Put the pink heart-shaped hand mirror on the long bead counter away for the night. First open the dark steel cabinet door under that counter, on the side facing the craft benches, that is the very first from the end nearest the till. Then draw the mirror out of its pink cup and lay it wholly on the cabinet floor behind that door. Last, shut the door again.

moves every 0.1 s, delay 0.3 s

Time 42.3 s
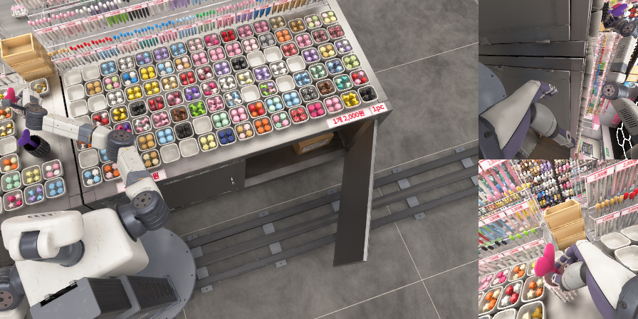C570 R274818427419557510513500599002t515535624i516560625m506544572r490540564l479539558e388803372 L371856291564462566541444428096t515512623i521394624m504394625r487393622l472396602e323817180

R500497500t501509497m500500497r500500497l500500498e501495503
R500490500
R500482500m500500497r500501497l500501498
R500475499
R500467500m500500497l500501498
R500460501m500500497r499501498l500501498
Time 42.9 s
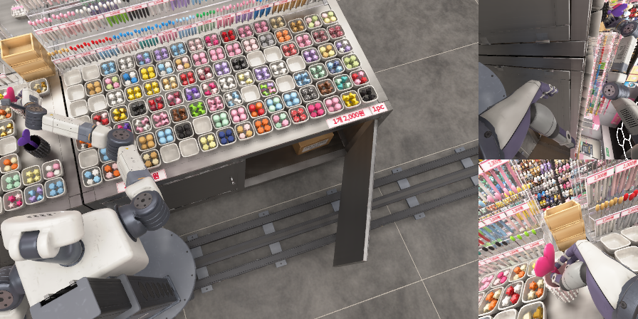C570 R274815427419557511513500599002t515535624i516559625m507544568r490540559l479539554e388801373 L371856291564462566541444428096t515512623i521394624m504394625r487393622l472396602e323817180

R501455499501499499500e499477508
R503450498504497499500
R509456497510493498500m500501499r500502499l500501499
R517467494516489498500
R525480491521485497500
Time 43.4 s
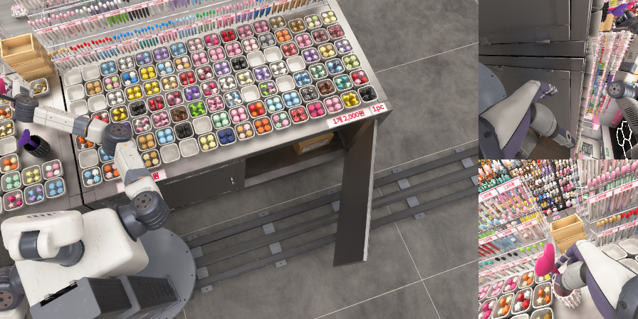C570 R274796427419558510512499599002t515535624i516559625m507544564r490541556l478541551e388791377 L371856291564462566541444428096t515512623i521394624m504394625r487393622l472396602e323817180

R528487489523484497500
R531491488523484496500e549503516
R533493487522484496500e551500514
R537495486522483497500e555499512
R541496484523483497500e558500508
